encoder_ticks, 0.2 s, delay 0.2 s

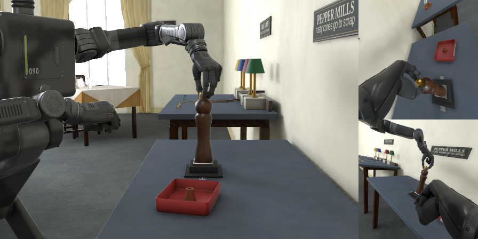R joints 44 50 -75 133 -141 21 -139, 280 36 165, -9 65 -75, 57 65 50, 0, tips 21 44 80, 17 48 124, 6 43 75, -10 41 66, -22 39 60. L joints 121 70 -119 111 97 -49 4, 463 286 255, -1 0 -100, -82 57 0, 16, tips 15 -31 124, 24 -63 125, 6 -62 125, -10 -43 56, -22 -42 51. Torso joints 296. Base. Camera 975 -861 355, -46 88 -14, 89 46 -1
2543,2613,1192,3567,439,2289,464,0,21,44,80,17,48,124,6,43,75,-10,41,66,-22,39,60,3429,2850,699,3309,3147,1488,2090,16,15,-31,124,24,-63,125,6,-62,125,-10,-43,56,-22,-42,51,296,0,0,2048

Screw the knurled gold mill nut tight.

2547,2613,1188,3566,435,2287,470,0,21,44,81,16,48,124,6,43,75,-10,41,67,-22,39,59,3203,2777,952,3087,3462,1251,1400,2,17,-49,119,22,-54,122,6,-54,121,-11,-43,56,-21,-41,52,296,0,0,2048
